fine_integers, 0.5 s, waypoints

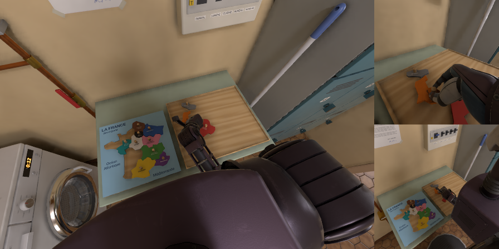R 417 -147 941, 52 19 -83, 33 -94 0, 2, tips 12 29 103, 14 49 104, 6 37 56, -8 34 50, -18 33 45. Camera 109 -23 1545, 43 -15 -89, -34 -94 0
41715,-14690,94064,-28687,-4923,-8736,161,1248,2904,10338,1361,4940,10441,559,3711,5553,-815,3374,5035,-1777,3342,4542

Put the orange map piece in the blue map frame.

41930,-14011,94596,-28474,-5491,-8807,0,1293,3554,10145,1448,4343,10252,564,3815,5290,-809,3466,4764,-1794,3429,4305
